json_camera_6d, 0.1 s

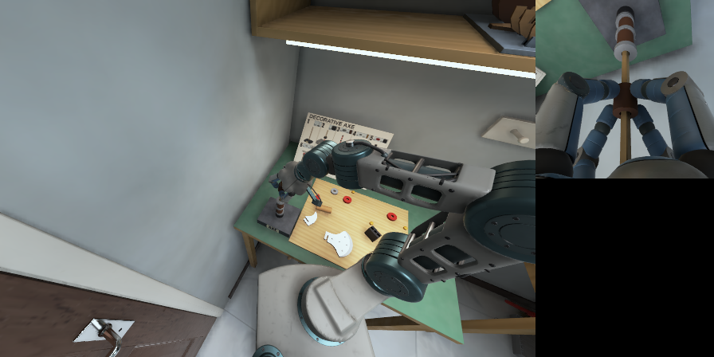R 57 31 659, -28 29 92, -94 -26 -20, 26, tips 0 -21 157, 22 0 157, 0 24 158, -24 0 158. Base. Camera 772, 0 -64 -77
{"arm": {"position": [0.057, 0.031, 0.659], "rotation": [-0.177, 0.921, -0.347, -0.944, -0.258, -0.203], "gripper": 0.026, "thumb": [0.000, -0.021, 0.157], "index": [0.022, 0.000, 0.157], "middle": [0.000, 0.024, 0.158], "ring": [-0.024, 0.000, 0.158]}, "base": [0.000, 0.000, 0.000]}

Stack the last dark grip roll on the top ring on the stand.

{"arm": {"position": [0.057, 0.051, 0.684], "rotation": [-0.180, 0.924, -0.337, -0.940, -0.262, -0.217], "gripper": 0.011, "thumb": [0.000, -0.021, 0.157], "index": [0.019, 0.000, 0.156], "middle": [0.000, 0.019, 0.155], "ring": [-0.020, 0.000, 0.156]}, "base": [0.000, 0.000, 0.000]}
